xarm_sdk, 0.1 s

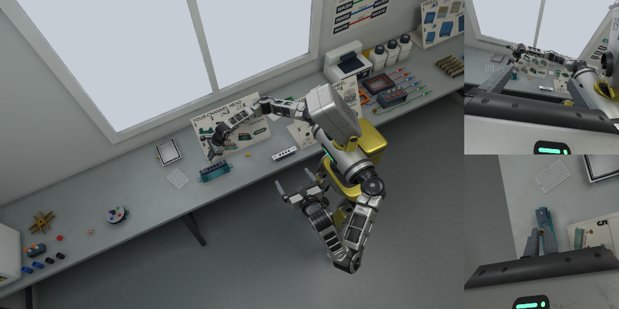R 575 -397 181, 53 0 -85, -1 -100 -1, 11. L 346 98 559, -5 -97 -25, -100 5 3, 110. Base. Camera 633 590 1629, -10 -54 -83, -91 39 -15
right.set_servo_cartesian([574.8, -397.3, 181.3, -179.6, -31.9, -0.8])
right.set_gripper_position(82)
left.set_servo_cartesian([346.4, 97.8, 559.2, 173.6, -75.5, -86.4])
left.set_gripper_position(850)
base.move(0.0, 0.0, 0.0)

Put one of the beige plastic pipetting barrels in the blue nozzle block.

right.set_servo_cartesian([574.4, -397.0, 177.3, -179.6, -31.8, -0.7])
right.set_gripper_position(0)
left.set_servo_cartesian([346.4, 97.9, 559.2, 173.6, -75.5, -86.4])
